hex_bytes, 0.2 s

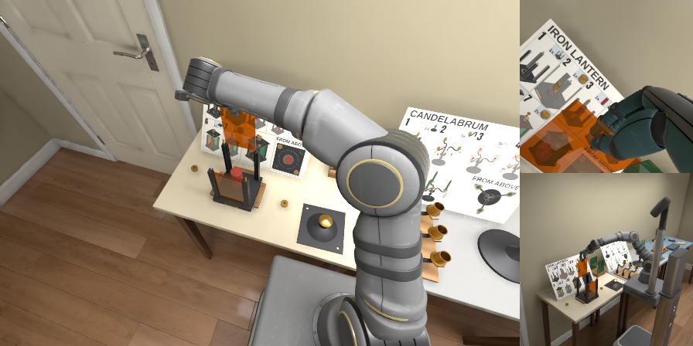R -61 426 481, 4 99 10, 35 -11 93, 0, tips 12 35 104, 21 45 105, 6 46 105. Base. Head 16 56. Camera 748, 0 83 56, 100 0 0

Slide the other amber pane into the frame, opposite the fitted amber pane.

8037F9842800800800FFF800800800800800800800800800800800800800800
